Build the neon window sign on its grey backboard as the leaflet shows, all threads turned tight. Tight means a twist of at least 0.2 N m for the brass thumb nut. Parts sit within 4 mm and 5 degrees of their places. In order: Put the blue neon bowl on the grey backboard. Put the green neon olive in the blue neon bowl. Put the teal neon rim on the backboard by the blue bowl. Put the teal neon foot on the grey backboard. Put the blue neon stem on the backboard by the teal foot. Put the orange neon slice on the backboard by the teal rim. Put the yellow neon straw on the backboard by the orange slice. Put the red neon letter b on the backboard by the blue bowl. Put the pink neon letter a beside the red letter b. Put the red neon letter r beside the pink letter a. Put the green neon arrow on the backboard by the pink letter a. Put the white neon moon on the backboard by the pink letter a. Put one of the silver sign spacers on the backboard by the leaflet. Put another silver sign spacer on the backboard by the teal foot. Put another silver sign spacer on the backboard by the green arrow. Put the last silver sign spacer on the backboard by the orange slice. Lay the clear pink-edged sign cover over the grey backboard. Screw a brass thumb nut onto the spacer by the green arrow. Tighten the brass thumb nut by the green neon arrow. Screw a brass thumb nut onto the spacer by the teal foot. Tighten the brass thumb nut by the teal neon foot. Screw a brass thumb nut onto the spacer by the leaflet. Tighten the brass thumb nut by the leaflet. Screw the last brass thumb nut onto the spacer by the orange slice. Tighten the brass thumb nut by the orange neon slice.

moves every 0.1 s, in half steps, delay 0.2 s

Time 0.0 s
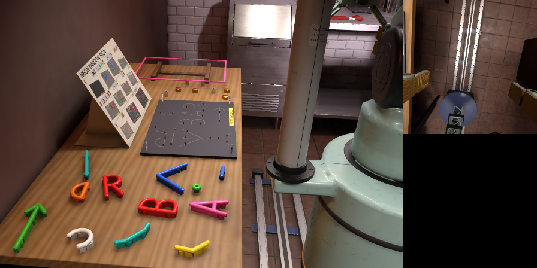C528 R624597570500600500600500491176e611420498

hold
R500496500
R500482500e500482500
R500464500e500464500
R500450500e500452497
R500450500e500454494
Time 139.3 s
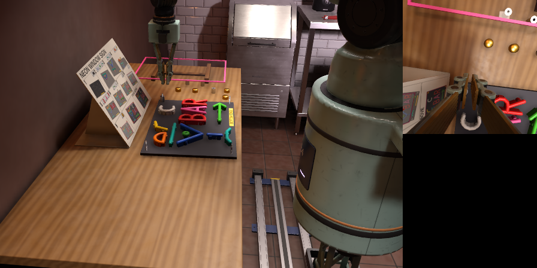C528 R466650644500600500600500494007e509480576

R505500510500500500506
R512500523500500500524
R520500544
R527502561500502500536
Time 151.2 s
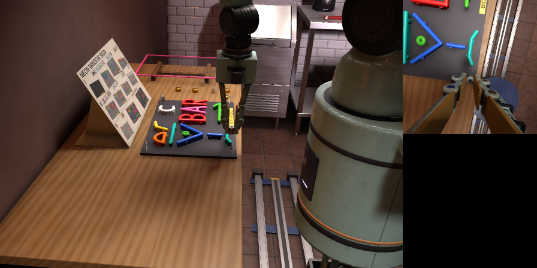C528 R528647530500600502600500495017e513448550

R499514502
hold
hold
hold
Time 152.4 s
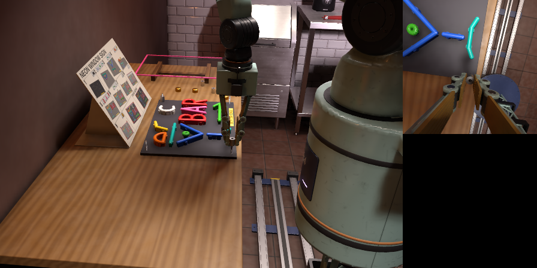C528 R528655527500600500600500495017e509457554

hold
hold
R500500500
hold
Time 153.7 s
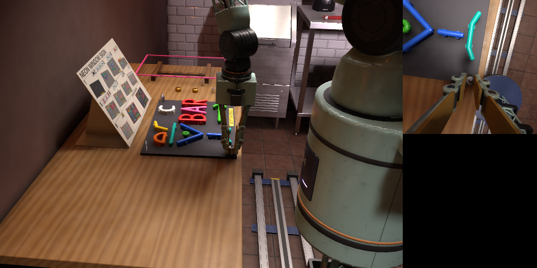C528 R528663527500600500600500495017e506466558

hold
hold
R499500502500500500511
hold
hold
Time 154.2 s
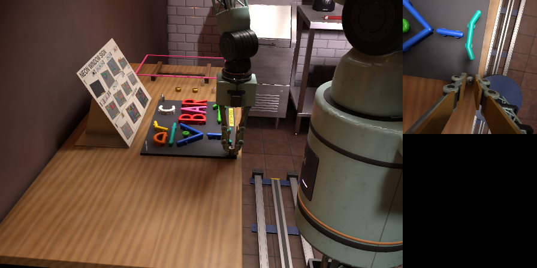C528 R528664527500600500600500495017e506467558

hold
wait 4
R500492500
R500480500
R502458501
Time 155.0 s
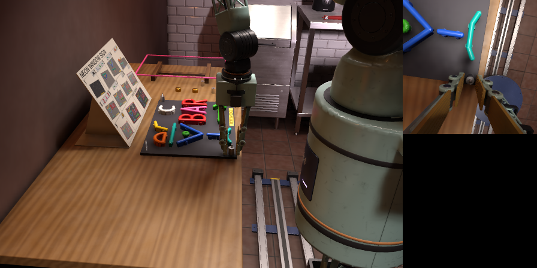C528 R528664527500600500600500495029e506467558

R500438503
R499434523
R495448557
R492470591
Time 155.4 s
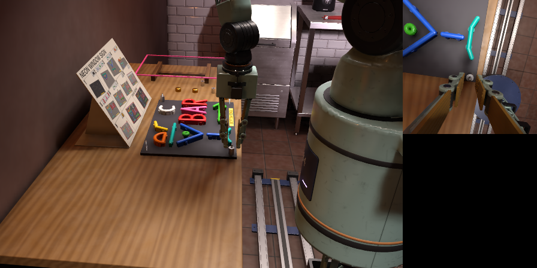C528 R528655527500600500600500495029e509457554

R492488613
R490498624
R489500628
R489500626503500500503
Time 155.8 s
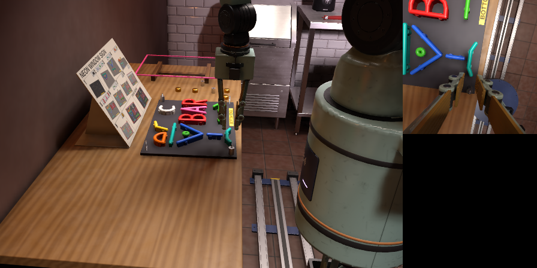C528 R527648544500600500600500495029e522445553

R487500624
R486502626
R489500628
R492500628
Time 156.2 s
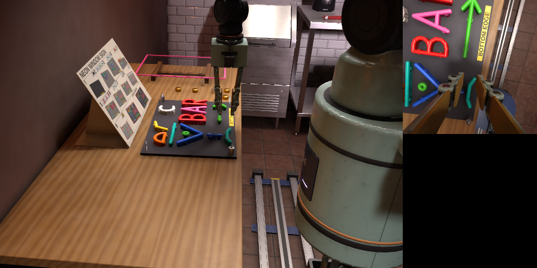C528 R525648571501600499600499496032e531446559

R492500628
R490502627
R490502627504500501503
R490502627
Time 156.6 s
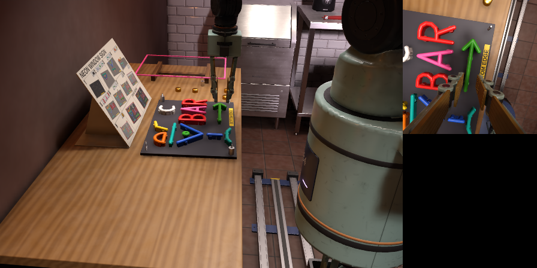C528 R522647601500600498600499495032e538453567

R490502627
R490502627
R490502627
R490504627
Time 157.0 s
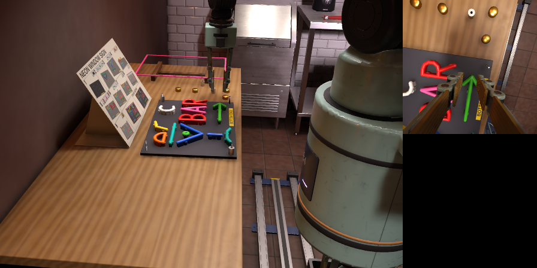C528 R521647625500600497600500495035e541460572

R490502627
R491514611507502501503
R492536588
R494554556
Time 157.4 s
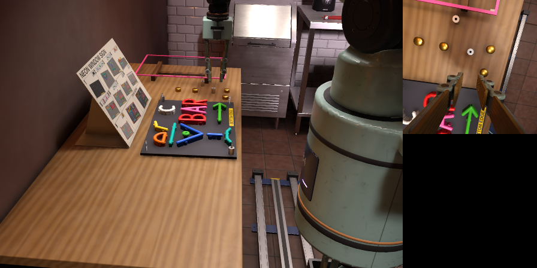C528 R519647652500600497600499495035e543474580

R497552524
R499538504
R498518499
hold
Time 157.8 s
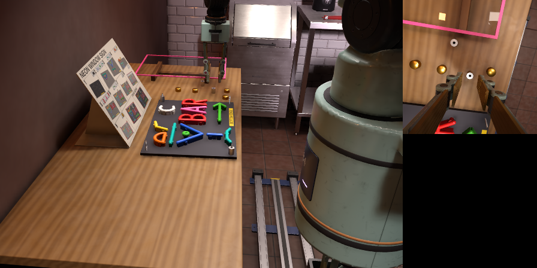C528 R518656665500600497600499495038e543489586

hold
hold
R500510500
R500518500
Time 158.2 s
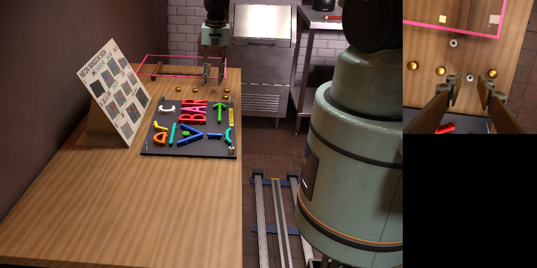C528 R518658665500600500600500495038e543489586

R500530500
R500534500
R500534500
R499526502
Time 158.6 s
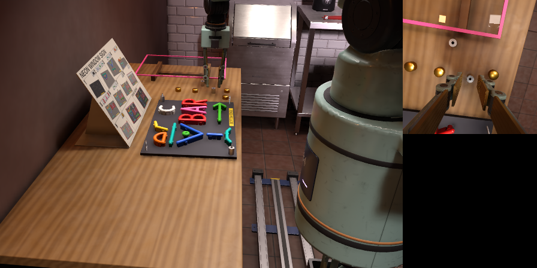C528 R518661665500600500600500495038e543492587

R500514500
R500506500
hold
R500500500500500500471
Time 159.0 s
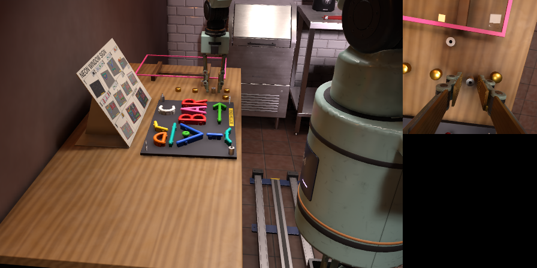C528 R518667665500600500600500495038e542496588

hold
hold
hold
hold
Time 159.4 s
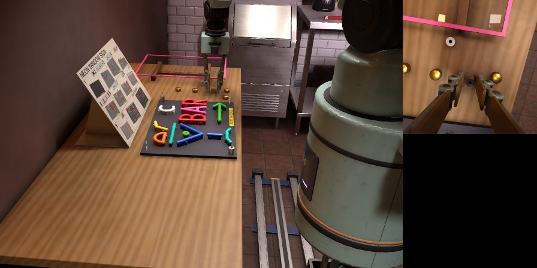C528 R518667665500600500600500495018e542496588

hold
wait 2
R500486500
R500470500
R500446500
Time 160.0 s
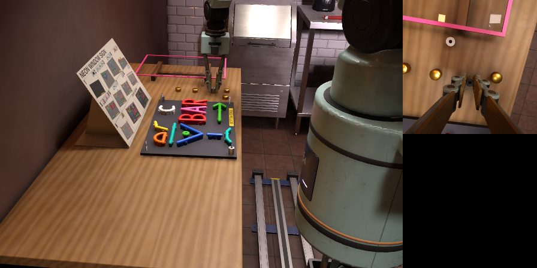C528 R518667665500600500600500495017e542496588

R501430498
R506422487
R513430469
R525456437
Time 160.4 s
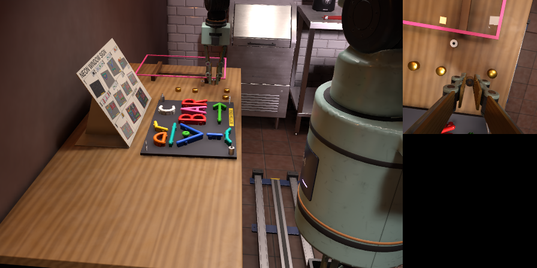C528 R518655665500600501600500495017e543487586

R540480408
R548496393
R549500389
R544508398
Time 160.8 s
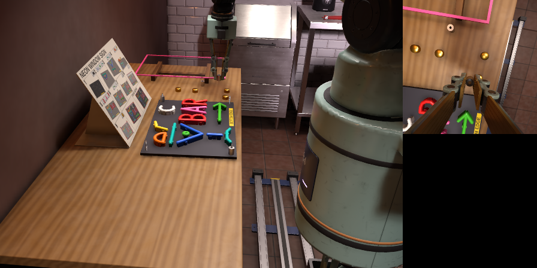C528 R526647647499600503600501495017e547467578

R538516414
R523526449
R509530481
R500526500
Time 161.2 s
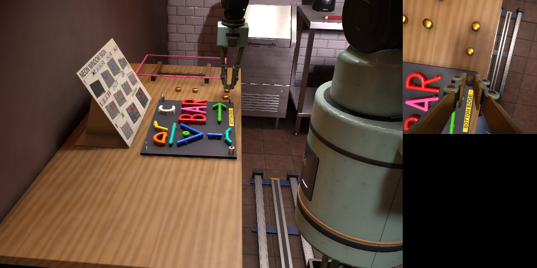C528 R533649629499600502600501495017e549460575

R499514502
R500504500
hold
hold
